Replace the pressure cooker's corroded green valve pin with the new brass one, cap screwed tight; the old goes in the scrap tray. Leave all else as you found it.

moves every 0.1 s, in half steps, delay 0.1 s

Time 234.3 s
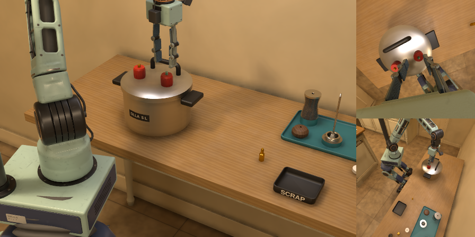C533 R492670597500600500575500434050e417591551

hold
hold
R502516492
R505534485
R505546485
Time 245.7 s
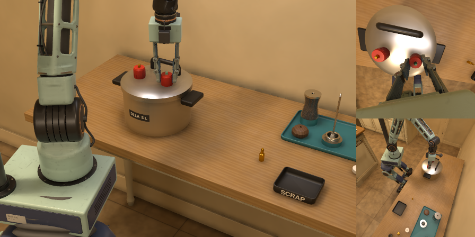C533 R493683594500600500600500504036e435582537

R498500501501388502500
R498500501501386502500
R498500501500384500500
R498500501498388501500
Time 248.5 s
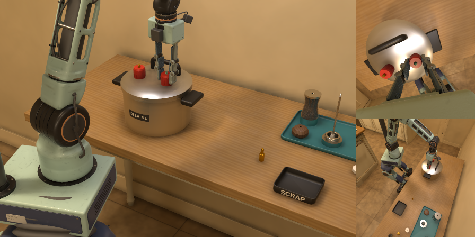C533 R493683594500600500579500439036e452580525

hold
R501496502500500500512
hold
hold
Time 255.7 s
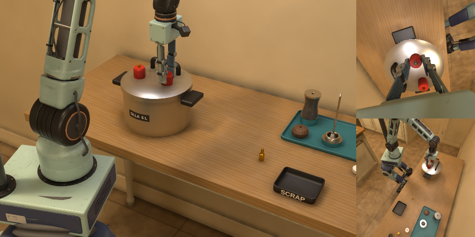C533 R493682594500600500457500410036e449579526

R500500500501386502500
R500500500500386500500
R500500500500386500500
R500500500501386502500
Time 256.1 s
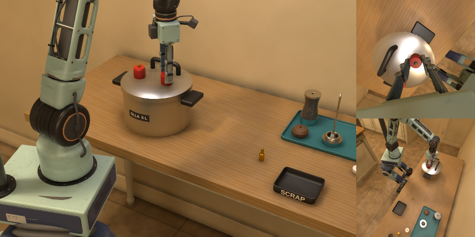C533 R493682595500600500539500408036e451579525

R500496500501410502500
R500492500500458500500
R500490500500490500500
hold
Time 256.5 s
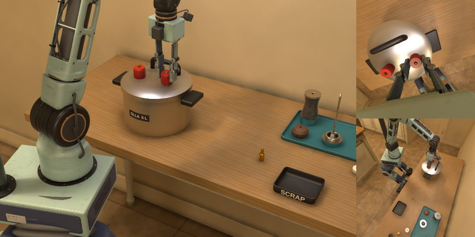C533 R493681594500600500579500439036e452580524

hold
hold
R500486500
R502466499
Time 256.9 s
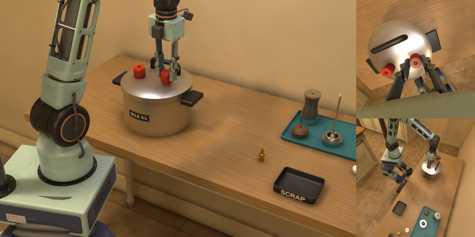C533 R493681594500600500579500439036e452579524

R508440498500506500500
R519428493500514500500
R552460478500536500500
R584502466500558500500
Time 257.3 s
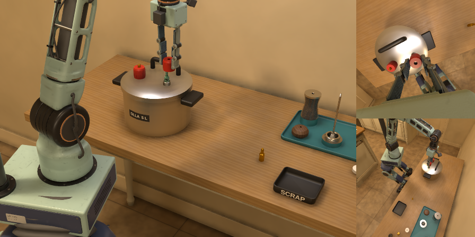C533 R496668593500600500574500432036e450578521

R601542458498560501500
R602564456498550501500
R597580456499532498500
R592590459501518497500
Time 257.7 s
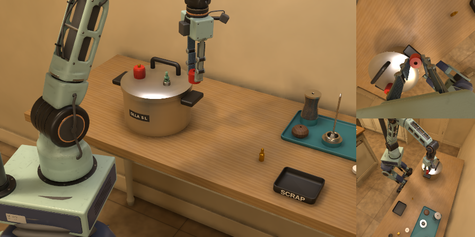C533 R517678584499600500541500409036e459581524

R584598461
R580604462
R568606469
R553602475
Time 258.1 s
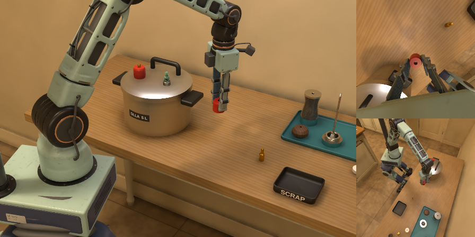C533 R535699576499600500536500407036e472589528

R530592484e548538506
R510576494e538530498
R500556500e529520494
R498546501e522516498
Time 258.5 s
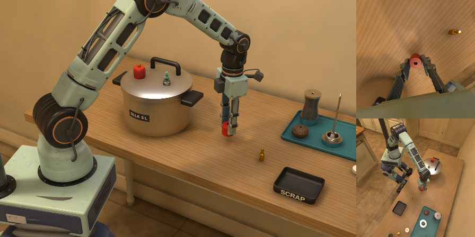C533 R541718573499600500537500407036e483597530

R498530501
R498522501
hold
hold
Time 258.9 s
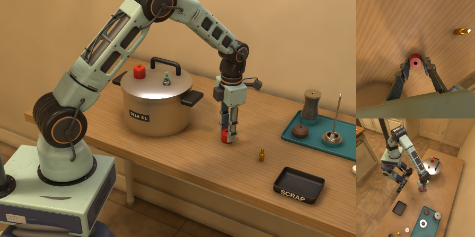C533 R541723573500600500537500407036e487600530

R500508500500500500513
hold
hold
hold
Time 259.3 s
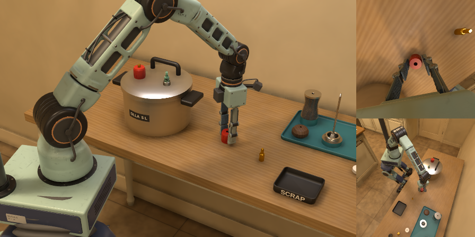C533 R541724573500600500537500407049e487601530

R498496501
R500486500
R500470500
R500444500
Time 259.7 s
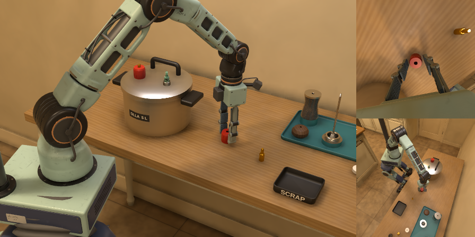C533 R541722573500600500537500407050e487600530

R495422503501502497500
R475404505501510490500
R452394510501518483500
R439396511494524478500
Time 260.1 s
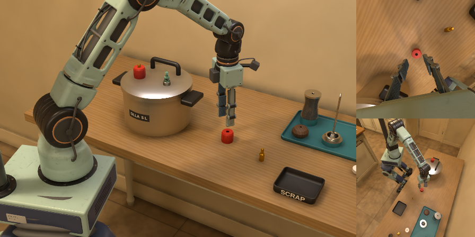C533 R538705574505600501532499405050e478592526

R431402513486524476500
R424418517479520473500
R415426521475516470500
R408440525477510465500
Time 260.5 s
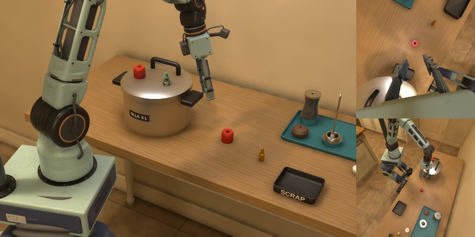C533 R522685577524596489515485402050e457581524

R407452528484502458500
R405462529495496452500
R406470530506490448500
R416480531517486450500
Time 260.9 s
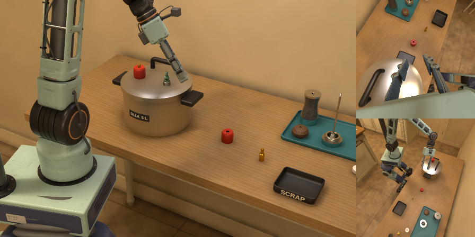C533 R501674583554582482507474404050e442577522

R423484532526482454500
R435494532534480459500
R451504531536482467500
R479514524525488480500
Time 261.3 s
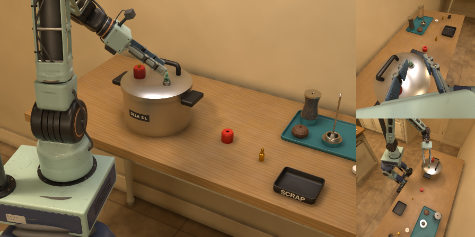C533 R485672590579561507515492401050e433575517

R499518514512494493500
R506514506506496499500
R504506500
R502502499500500500500
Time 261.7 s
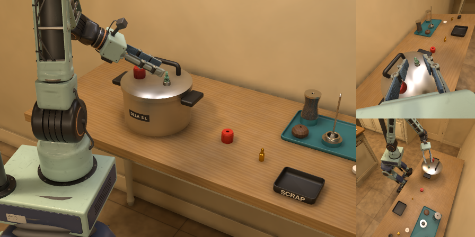C533 R484675593582554517520500402050e432576519

hold
hold
hold
R507510503
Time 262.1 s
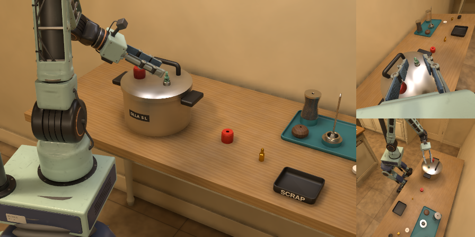C533 R484675593582554516519500402050e432576519

R515520505
R520526507
R522528506
R519524505500498500500
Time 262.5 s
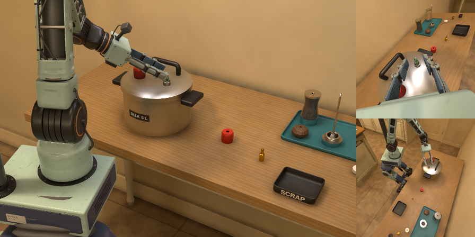C533 R488679594582555516519500402050e433577523

R514518503
R507508500
hold
hold
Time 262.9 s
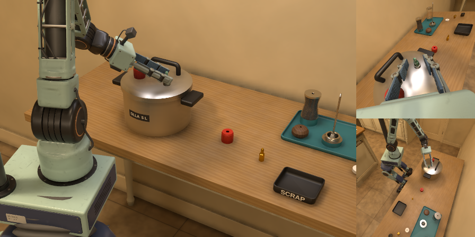C533 R490682594582554517520500402050e434578526

hold
R500500500500500500460
R500500500500500500460
R500500500500500500460
R500500500500500500460
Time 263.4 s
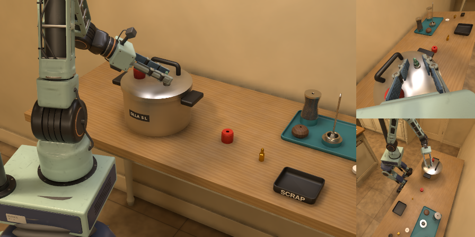C533 R490682594582554517520500402040e434578526

hold
hold
hold
hold
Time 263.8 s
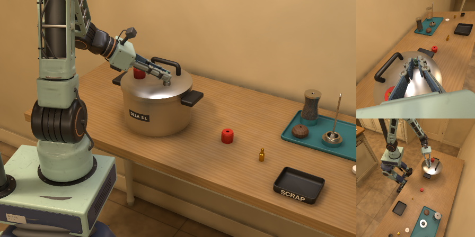C533 R490682594582554517520500402015e434578526

R498498501
R498488501
R502478499
R513470490500506500500
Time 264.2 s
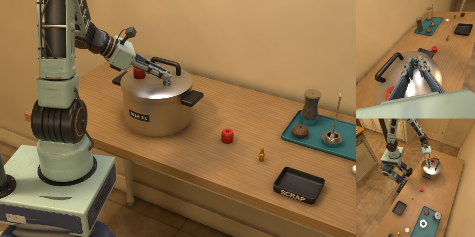C533 R490681595582554517520500402014e434577525

R531470477500512500500
R561482454500520500500
R588500433499530498500
R603512420499536498500
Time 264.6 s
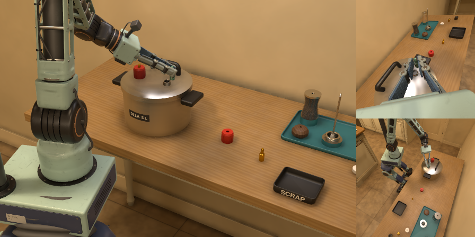C533 R497676589583555510512500401014e435576521

R608518416499536498500
R606522416500534500500
R605528414500532500500
R602534413499526498500
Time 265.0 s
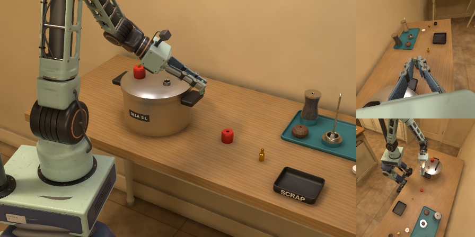C533 R520680572583555487485499401014e441578525

R599540413499522498500
R598544411500520500500
R598548411500520500500
R595550413502516499500e567530523
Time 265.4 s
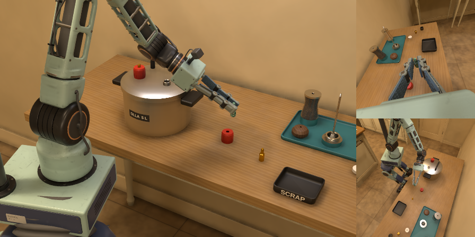C533 R542688553579554472467499406014e451582531

R591552415502514499500
R592554412502514499500
R592556417502512499500
R589556419502512499500
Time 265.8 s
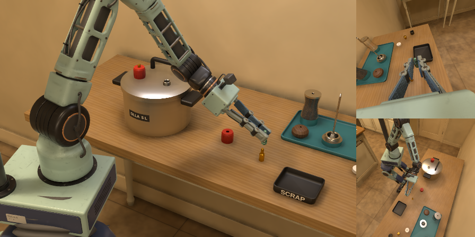C533 R563699533575554462456499410014e466589536

R580556424500510500500
R561556442500508500500
R541554464502504499500
R520548483502502499500
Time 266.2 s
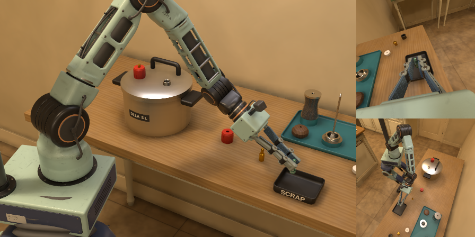C533 R580711517571555456448500415014e481601539

R505542497500500500500
R499532503
R499524503
R498512501
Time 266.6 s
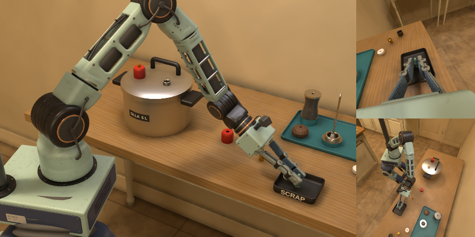C533 R583720515571554456447500415014e487608542

R498506501
hold
hold
R498506501501500502535
